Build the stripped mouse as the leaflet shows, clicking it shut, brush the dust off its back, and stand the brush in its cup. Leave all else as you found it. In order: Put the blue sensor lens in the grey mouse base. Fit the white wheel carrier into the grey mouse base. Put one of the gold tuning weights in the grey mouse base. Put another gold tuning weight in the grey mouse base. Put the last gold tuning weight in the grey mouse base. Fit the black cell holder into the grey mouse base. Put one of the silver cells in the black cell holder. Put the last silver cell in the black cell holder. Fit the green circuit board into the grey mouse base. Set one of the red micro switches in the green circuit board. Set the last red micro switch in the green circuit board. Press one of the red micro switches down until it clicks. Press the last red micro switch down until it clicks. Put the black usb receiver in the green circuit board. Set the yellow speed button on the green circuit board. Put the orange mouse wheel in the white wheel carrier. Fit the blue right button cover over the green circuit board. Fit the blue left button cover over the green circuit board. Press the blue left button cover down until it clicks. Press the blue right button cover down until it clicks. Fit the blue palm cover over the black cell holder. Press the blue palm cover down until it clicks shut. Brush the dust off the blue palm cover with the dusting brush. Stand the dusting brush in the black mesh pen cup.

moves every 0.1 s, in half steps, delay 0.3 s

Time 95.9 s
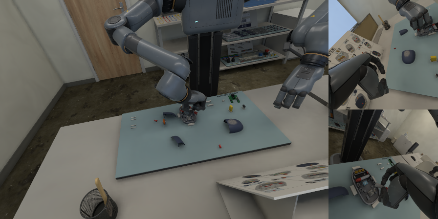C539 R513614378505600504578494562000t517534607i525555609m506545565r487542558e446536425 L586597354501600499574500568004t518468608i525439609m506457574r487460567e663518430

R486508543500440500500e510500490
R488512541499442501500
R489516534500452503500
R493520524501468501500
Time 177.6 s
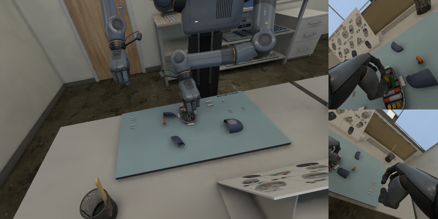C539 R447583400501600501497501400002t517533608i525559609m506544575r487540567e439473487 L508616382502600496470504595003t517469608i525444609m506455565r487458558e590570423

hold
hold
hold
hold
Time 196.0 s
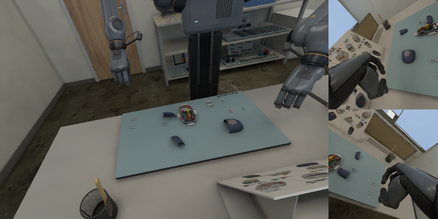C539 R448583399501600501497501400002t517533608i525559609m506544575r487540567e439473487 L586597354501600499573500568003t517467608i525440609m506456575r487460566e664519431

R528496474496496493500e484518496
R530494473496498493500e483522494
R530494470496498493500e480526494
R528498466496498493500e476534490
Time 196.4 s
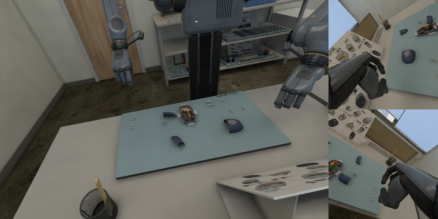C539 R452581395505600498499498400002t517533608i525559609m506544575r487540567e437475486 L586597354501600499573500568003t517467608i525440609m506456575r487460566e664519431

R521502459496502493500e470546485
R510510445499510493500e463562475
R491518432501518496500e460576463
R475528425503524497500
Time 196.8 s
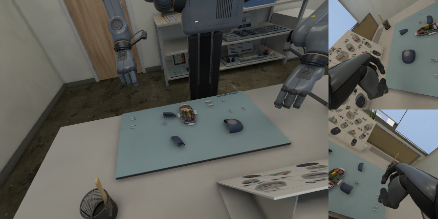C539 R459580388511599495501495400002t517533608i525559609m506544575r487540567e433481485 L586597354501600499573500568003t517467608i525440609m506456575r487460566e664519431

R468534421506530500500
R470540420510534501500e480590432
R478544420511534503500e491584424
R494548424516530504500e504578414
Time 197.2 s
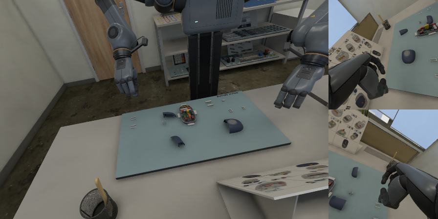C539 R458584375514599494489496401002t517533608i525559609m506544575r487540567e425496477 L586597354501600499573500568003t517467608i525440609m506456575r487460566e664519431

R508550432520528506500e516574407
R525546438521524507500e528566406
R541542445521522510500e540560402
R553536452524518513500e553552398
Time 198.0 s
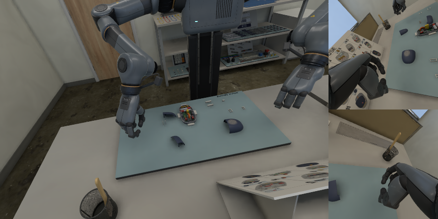C539 R462604347509598517452520414002t517533608i525559609m506544575r487540567e432527440 L586597354501600499573500568003t517467608i525440609m506456575r487460566e664519431

R568498494521516521500e580502430
R564490498520516523500e582500437
R559486502519518524500e579498451
R554480505513518524500e576494454
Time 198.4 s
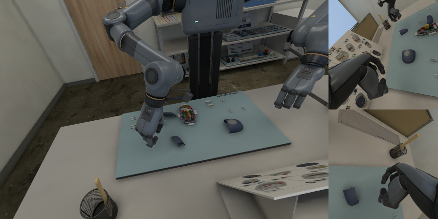C539 R478607343501593536441529425002t517533608i525559609m506544575r487540567e448532422 L586597354501600499573500568003t517467608i525440609m506456575r487460566e664519431

R547478507510514524500e568492466
R538476507509512523500e561492473
R533476507506512520500e554494480 L500498500
R528480505504510516500e544496487
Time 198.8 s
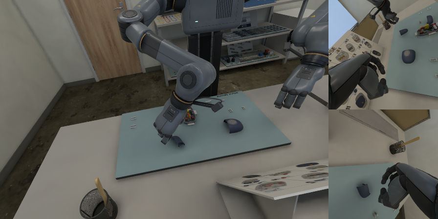C539 R490604344490587549427527438002t517533608i525559609m506544575r487540567e464531411 L586597354501600499573500568003t517467608i525440609m506456575r487460566e664519431

R521484504501508513500e534492488
R514488503501504510500
R507492501501502504500
hold
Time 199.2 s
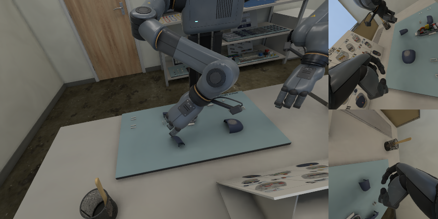C539 R498599346483582554418519445002t517533608i525559609m506544575r487540567e476530407 L586596354501600499573500568003t517467608i525440609m506456575r487460566e664518431

hold
R500504500500500500500
R504522499i500501500
R507542496
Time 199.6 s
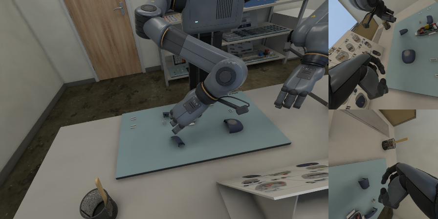C539 R500597346480581555416516447002t517533608i525559609m506544575r487540567e479529405 L586597354501600499573500568003t517467608i525440609m506456575r487460566e664519431

R508558491501500499500
R508564491
R506552494500500497500
R503532497
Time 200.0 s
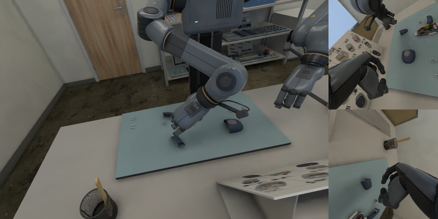C539 R500602346480581555416516447002t517533608i525560609m506544575r487540567e482532405 L586597354501600499573500568003t517467608i525440609m506456575r487460566e664519431

R500516500
R500508500
R499504499500500500500
R500502500
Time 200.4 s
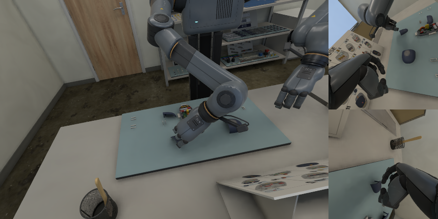C539 R502612344482581556416517448002t517533608i525560609m506544575r487540567e488538406 L586597354501600499573500568003t517467608i525440609m506456575r487460566e664519431

hold
hold
hold
Rt502504508i499491501
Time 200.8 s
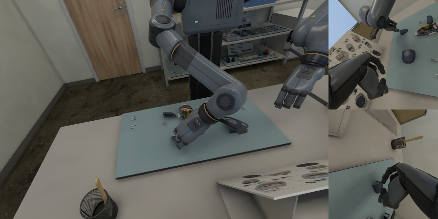C539 R502614344482581556417517448002t517533608i525560609m506544575r487540567e489539406 L586597354501600499573500568003t517467608i525440609m506456575r487460566e664519431

Rt503513506
Rt502512506i499492501
Rt501508504i500499503
Rt500502504i500501504
Rt499500504i500501504
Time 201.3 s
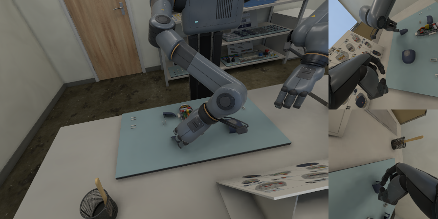C539 R502614344482581556417517448000t519539614i524553611m506544575r487540567e489539406 L586597354501600499573500568003t517467608i525440609m506456575r487460566e664519431

Rt499498503i500502504
Ri500503504
Rt499497502i500504504
Ri500505504
Rt499496502i500505503
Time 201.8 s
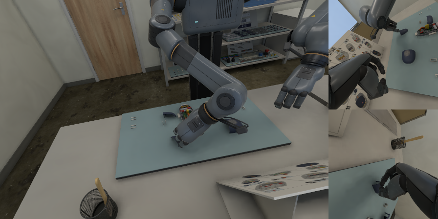C539 R502614344482581556417517448000t518541621i525557618m506544575r487540567e489539406 L586597354501600499573500568003t517467608i525440609m506456575r487460566e664519431

Ri500505503
R500502500i501505503
R499514499t500499501
R499526499
R499530504
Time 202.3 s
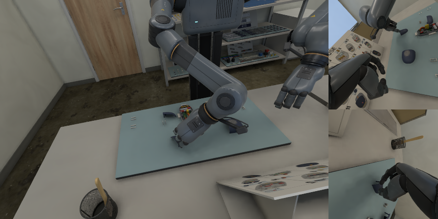C539 R502614344482581556417517448000t517537623i525563622m506544575r487540567e489539406 L586597354501600499573500568003t517467608i525440609m506456575r487460566e664519431

R496528510
R496518513
R494506511
R496500507
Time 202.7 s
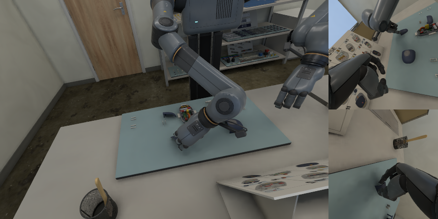C539 R501618345482581556416517448002t517536624i525566625m506544575r487540567e492541407 L586597354501600499573500568003t517467608i525440609m506456575r487460566e664519431

hold
hold
hold
hold
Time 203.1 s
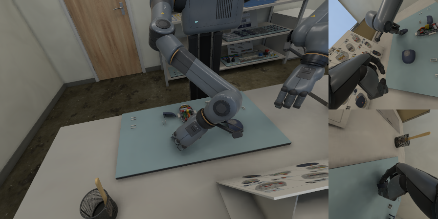C539 R500620347482581556417517448002t517536624i525566625m506544575r487540567e489542407 L586597354501600499573500568003t517467608i525440609m506456575r487460566e664519431

R500500500500502500500
hold
hold
hold
Rt503514496i500495500
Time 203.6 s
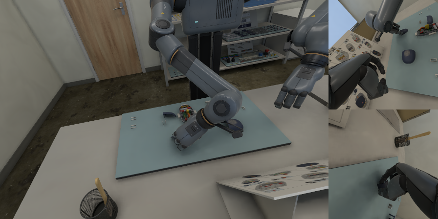C539 R500620347482581556416517448002t517536624i525566625m506544575r487540567e489542407 L586597354501600499573500568003t517467608i525440609m506456575r487460566e664519431

hold
Rt502512496
hold
Rt501505497i500497499
R500500500t501507496i500496499
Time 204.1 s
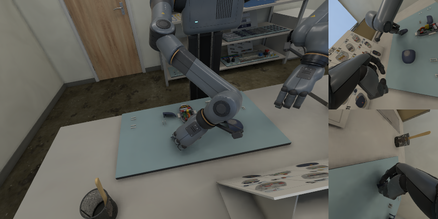C539 R500620347482581556416517449000t519545621i525563625m506544575r487540567e489542407 L586597354501600499573500568003t517467608i525440609m506456575r487460566e664519431

Rt501508496i499494499
Rt502509496i500493499
Ri499492498
Ri499492498
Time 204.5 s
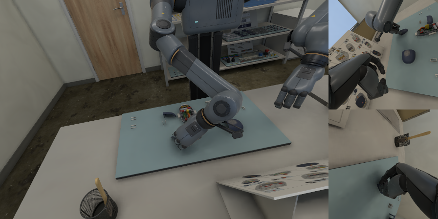C539 R500620347482581556416517449000t519549619i525563625m506544575r487540567e489542407 L586597354501600499573500568003t517467608i525440609m506456575r487460566e664519431

hold
hold
R500496500
R500490500
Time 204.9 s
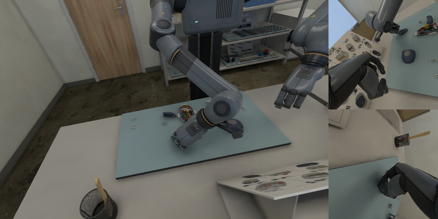C539 R501620347482581556416517449000t519550619i525562625m506544575r487540567e489542407 L586597354501600499573500568003t517467608i525440609m506456575r487460566e664519431

R500486503500496500500e486486497
R500484506500490500500e473480499
R501484513499476501500
R503484520499460501500
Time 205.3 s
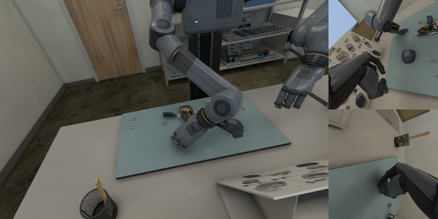C539 R501620347482581556416517448000t519550619i525562625m506544575r487540567e489542407 L586597354501600499573500568003t517467608i525440609m506456575r487460566e664519431

R502484527497448500500
R502484533499442499500
R502486535500438500500
R503488534499436501500e435462520
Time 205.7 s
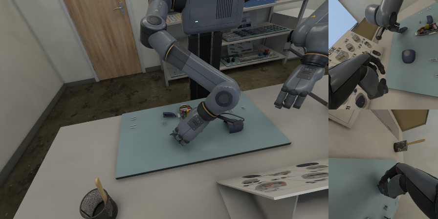C539 R501616349472581551427516434000t519550619i525562625m506544575r487540567e479537407 L586597354501600499573500568003t517467608i525440609m506456575r487460566e664519431

R503490534499438501500
R503490537500438500500
R502490535500438500500
R499492535499438499500
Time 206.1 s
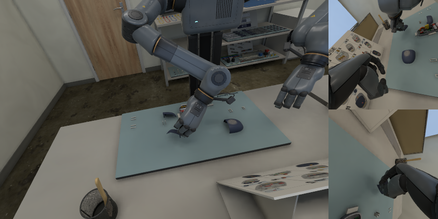C539 R500613355452582532463514408000t519550619i525562625m506544575r487540567e464531411 L586597354501600499573500568003t517467608i525440609m506456575r487460566e664519431

R499492535499438499500e442470541
R499492535500438497500e445464544
R497492534501436499500
R497494534500438500500
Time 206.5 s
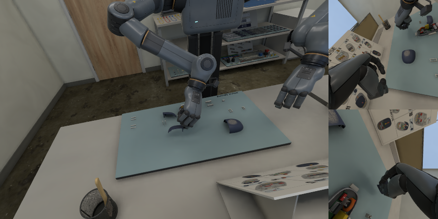C539 R500611361443582505509512401000t519550619i525562625m506544575r487540567e451525418 L586597354501600499573500568003t517467608i525440609m506456575r487460566e664519431

R496494533499438499500
R495494531500438497500
R493496533500438497500
R493496533500436497500
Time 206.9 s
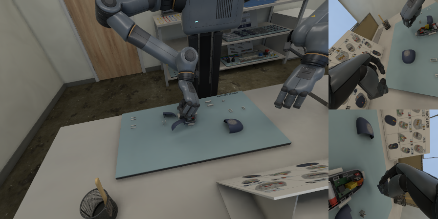C539 R500609368448583478553511416000t519550619i525562625m506544575r487540567e440518428 L586597354501600499573500568003t517467608i525440609m506456575r487460566e664519431

R492496531500436497500
R492496528501436499500
R490498527501438499500
R492498526501438499500
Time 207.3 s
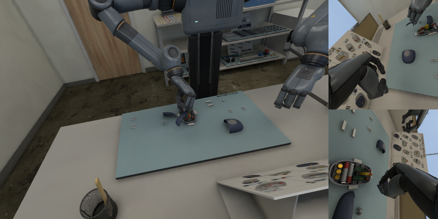C539 R500607374465583456586510450000t519550619i525562625m506544575r487540567e430513442 L586597354501600499573500568003t517467608i525440609m506456575r487460566e664519431

R490502524501440499500
R490504521501444499500
R493510516501458499500
R496514507501474499500
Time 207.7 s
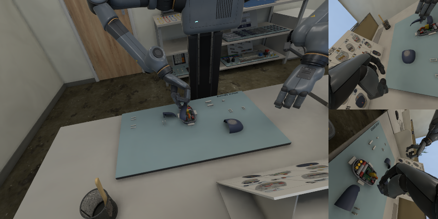C539 R499606380490583445599509494000t519550619i525562625m506544575r487540567e426510452 L586597354501600499573500568003t517467608i525440609m506456575r487460566e664519431

R499514501501488499500
R499510499
hold
R500502500
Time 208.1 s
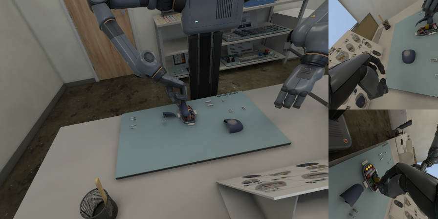C539 R498608384509583445596507526000t519550619i525562625m506544575r487540567e426510453 L586597354501600499573500568003t517467608i525440609m506456575r487460566e664519431

hold
hold
hold
R497502497503506489500
R494506497507512479500
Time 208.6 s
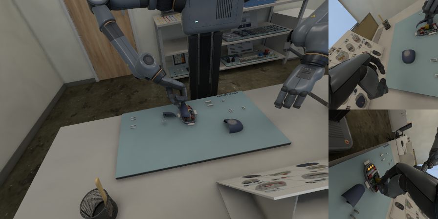C539 R498609384510583446596507528000t519550619i525562625m506544575r487540567e426511453 L586597354501600499573500568003t517467608i525440609m506456575r487460566e664519431

R493516499506510483500
R497522500
R500526500
R500526500
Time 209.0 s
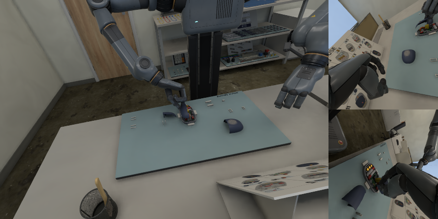C539 R498610384515584448597497522000t519550619i525562625m506544575r487540567e425514455 L586597354501600499573500568003t517467608i525440609m506456575r487460566e664519431

R501518501
hold
R500502500
R501502499500498500500
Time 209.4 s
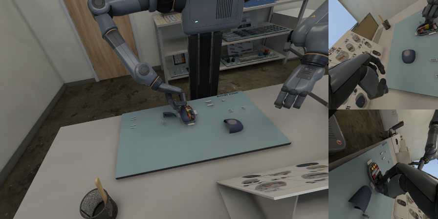C539 R498616384515584448598496522000t519550619i525562625m506544575r487540567e425519454 L586597354501600499573500568003t517467608i525440609m506456575r487460566e664519431

R501502499501496501500
R501502499503496506500
R501502499501494507500t501497502i500499499
R501500499500492508500t501495502i500499498
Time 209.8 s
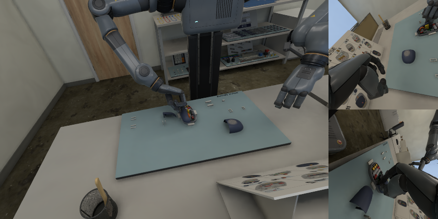C539 R498616384516584448597496523000t519551618i525562625m506544575r487540567e425519454 L586597354501600499573500568003t517467608i525440609m506456575r487460566e664519431

R501500499500494506500t502494502i500499498
Ri500497498
Rt502499500i500496498
Rt500504499i500496500
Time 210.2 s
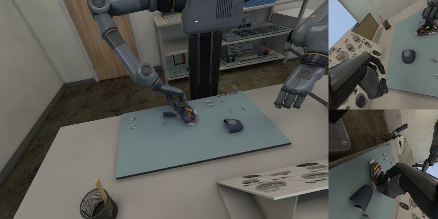C539 R498617384514585449596501527000t519548620i525563625m506544575r487540567e426518451 L586597354501600499573500568003t517467608i525440609m506456575r487460566e664519431

hold
R500498500
R500492500
R500480500t499506497i500500501
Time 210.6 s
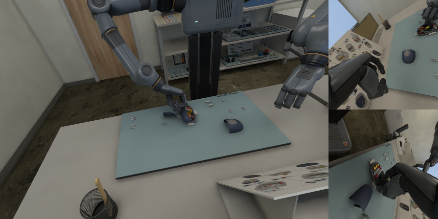C539 R498617384514585449596501528000t520546621i525561624m506544575r487540567e426517450 L586597354501600499573500568003t517467608i525440609m506456575r487460566e664519431

R494464500t499509496
R484452499t499511494
R452456495t500510495i500498499
R419468491i500496498
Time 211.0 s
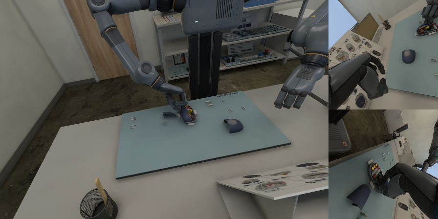C539 R498614384514585449596501528000t519548620i525563625m506544575r487540567e426516451 L586597354501600499573500568003t517467608i525440609m506456575r487460566e664519431

R404482486t503503499i500496498
R407488486
R426494489
R450500493
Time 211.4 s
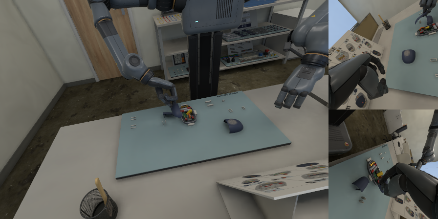C539 R485606382514585449596501528000t518554617i525565625m506544575r487540567e425509457 L586597354501600499573500568003t517467608i525440609m506456575r487460566e664519431

R472502497
R487500499
R494500500
R497500500
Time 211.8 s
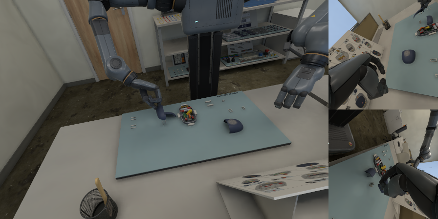C539 R471605380514585449596501528000t519554618i525565625m506544575r487540567e424508461 L586597354501600499573500568003t517467608i525440609m506456575r487460566e664519431

hold
hold
L476496510500498500500t500503500i500498500
L451492519501494501500t500505500i500495500
L428492527504486504500e484520482
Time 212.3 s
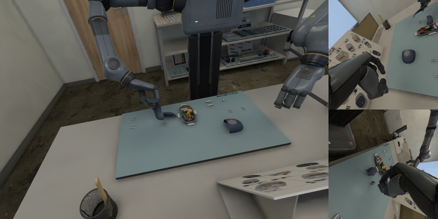C539 R470605380514585449596501528000t519554618i525565625m506544575r487540567e424508461 L586597354501600499573500568003t517467608i525440609m506456575r487460566e664519431

Re500500500 L418492532506478506500e479526476
L413498534509472508500
L415504534510468510500
L418502532509464511500
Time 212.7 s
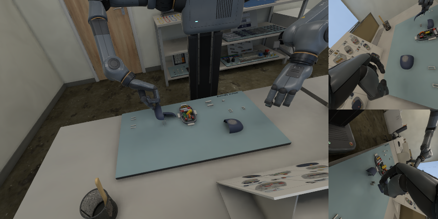C539 R470605380514585449596501528000t519554618i525565625m506544575r487540567e424507461 L577595358499600501570500572008t517471608i526436609m506456575r487460566e662521428

L420506533507462513500
L421508532509462514500
R500500500 L422510530507462516500e450558479
L425514530506460517500e446560483
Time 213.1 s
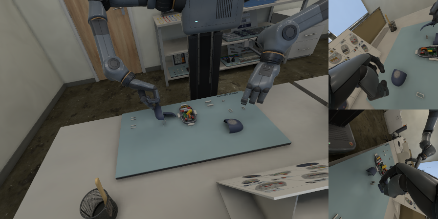C539 R470605380514585449596501528000t519554618i525565625m506544575r487540567e424508461 L558596365492599506551499586010t517472608i526435609m506456575r487460566e655531423

L427518532506460517500e442562488
L428520533506458517500
L429522532503458517500
L429528532502458518500
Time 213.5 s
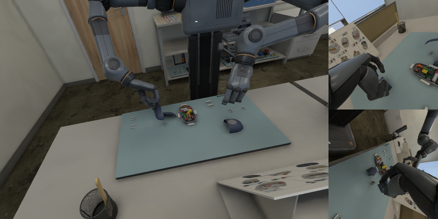C539 R470605380514585449596501528000t519554618i525565625m506544575r487540567e424508461 L541598371478597507525499597010t517472608i526435609m506456575r487460566e645544418

L431534530500458517500
L435540529499460516500e424558517
L444544526497464514500e432548520
L462544519497476511500
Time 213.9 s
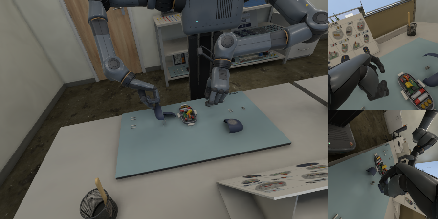C539 R470605380514585449596501528000t519554618i525565625m506544575r487540567e424508461 L525603378465594501494497600010t517472608i526435609m506456575r487460566e631559418

L479540510499486507500
L493528504
L499514501
L500506500
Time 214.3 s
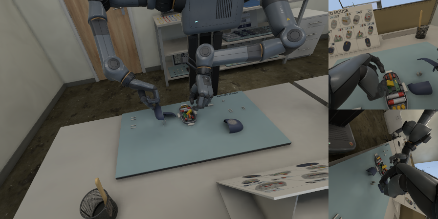C539 R470605380514585449596501528000t519554618i525565625m506544575r487540567e424508461 L513612382457589489470497595010t517472608i526435609m506456575r487460566e616570422

hold
hold
hold
L500504500
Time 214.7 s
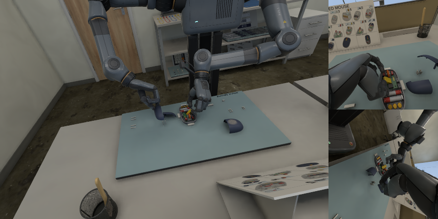C539 R470605380514585449596501528000t519554618i525565625m506544575r487540567e424508461 L512616383456589488468496595010t517472608i526435609m506456575r487460566e615572424

L500510500500500497500
L500510500
L500506500
hold
hold
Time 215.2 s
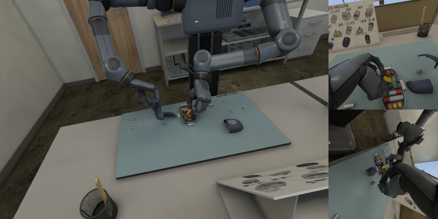C539 R470605380514585449596501528000t519554618i525565625m506544575r487540567e424508461 L512617383456589488468497595010t517472608i526435609m506456575r487460566e614572424

hold
Lt500495500i499506500
hold
Li499506499
Li499506499
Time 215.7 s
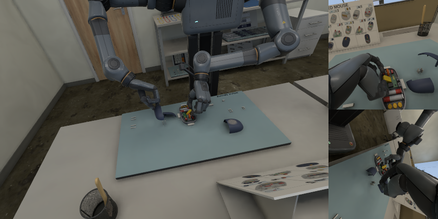C539 R470605380514585449596501528000t519554618i525565625m506544575r487540567e424508461 L512618383457589488468497595010t517472608i526435609m506456575r487460566e614572424

Li499506500
Lt501503500i500503500
Lt501500499i500501499m500500499
Lt501497498i500501498m500500497r500500497
